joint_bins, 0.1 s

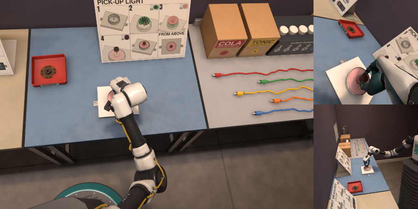R joints 17 38 106 44 -82 -3, 504 -370 78, 0 0 -100, 97 26 0, 11, tips 15 28 124, 15 64 125, 7 45 64, -10 42 56, -22 42 51. Torso joints 365. Base. Camera 82 -281 1075, 31 -22 -92, -32 -94 12

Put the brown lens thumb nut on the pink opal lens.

128 127 128 128 129 128 0 128 128 128 128 128 128 128 128 128 128 128 128 128 128 128 128 128 128 128
